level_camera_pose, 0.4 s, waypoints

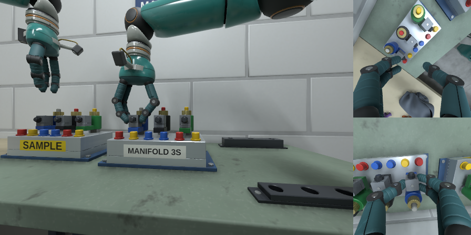R -104 1 299, -4 100 -1, -99 -4 13, 18, tips 0 -18 144, 12 17 146, -12 17 146. L -357 -89 318, 0 100 1, 55 1 -83, 45, tips 0 31 145, 12 -31 147, -12 -31 146. Base. Head 6 0. Camera 105, 0 0 100, 100 0 0
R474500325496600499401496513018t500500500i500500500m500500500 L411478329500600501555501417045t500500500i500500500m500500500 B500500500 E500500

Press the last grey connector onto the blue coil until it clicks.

R474502325496600499401497513003t500524489i500479492m500480492 L411478330500600501555501417045t500501500
